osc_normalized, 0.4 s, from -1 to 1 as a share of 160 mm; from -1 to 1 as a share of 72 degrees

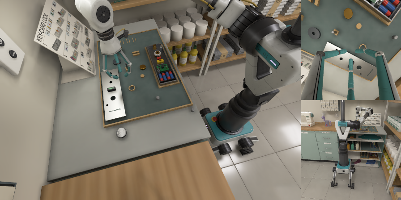R 666 -198 945, -1 0 -100, 0 100 0, 34, tips 0 -23 200, 20 12 199, -20 12 200. Base. Camera 609 313 1466, -7 -53 -84, -97 24 -7

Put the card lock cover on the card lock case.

[0.298, 0.197, -0.112, -0.003, 0.001, 0.000, 0.61, 0.000, 0.000, 0.000, 0.000, 0.000, 0.000, 0.000, 0.000, 0.000, 0.000, 0.000, 0.000]
